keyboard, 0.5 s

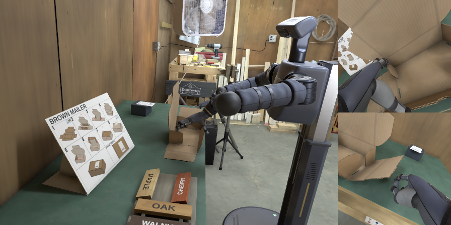R 251 555 1597, -10 93 -35, -99 -7 11, 0, tips 33 78 94, 28 110 121, 5 40 64, -10 38 59, -22 37 55. L 154 515 1230, -7 100 1, 100 7 -4, 96, tips 30 32 113, 21 -130 107, 5 -131 107, -12 -131 105, -31 -125 83. Base. Camera 579, 2 31 95, 100 -6 0

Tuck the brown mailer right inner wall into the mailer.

L> r4 l2 thumb -7 -2 2
